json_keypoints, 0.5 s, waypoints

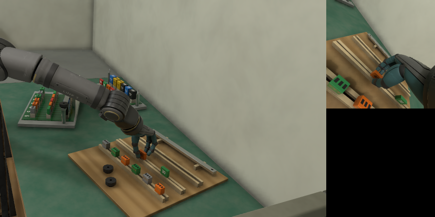R 601 -283 42, 5 1 -100, 97 22 5, 20, tips 12 23 105, 20 56 106, 5 56 106. Base. Camera 181 -1110 590, 45 80 -39, 89 -45 11
{"arm": {"points": [594.5, -284.0, 161.4, 581.0, -287.2, 40.5, 620.1, -278.3, 42.6], "thumb": [12.4, 23.0, 104.7], "index": [20.2, 55.7, 105.5], "middle": [5.2, 55.8, 105.5]}, "base": [0.0, 0.0, 0.000]}

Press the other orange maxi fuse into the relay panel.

{"arm": {"points": [594.5, -284.3, 161.6, 590.8, -285.2, 41.2, 610.2, -280.8, 42.2], "thumb": [12.5, 32.7, 104.8], "index": [20.3, 44.3, 105.6], "middle": [5.2, 44.6, 105.6]}}
